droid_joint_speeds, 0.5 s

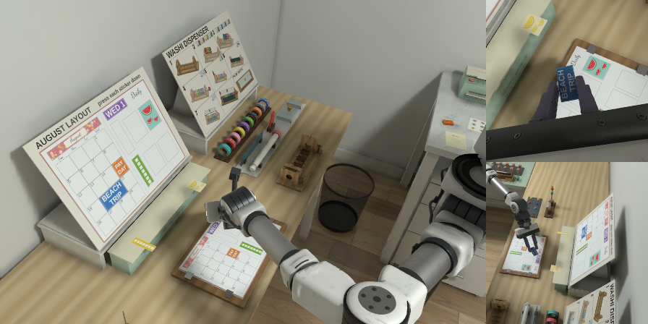R joints -58 95 101 113 76 41 21, 748 -109 92, 24 -58 -78, -93 -37 -1, 28. Torso joints 613. Camera 645 632 908, 6 -76 -65, -99 -14 7

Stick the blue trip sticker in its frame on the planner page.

[-0.20, -0.26, -0.12, -0.25, -0.42, 0.65, 1.21, 0.78, 0.000]
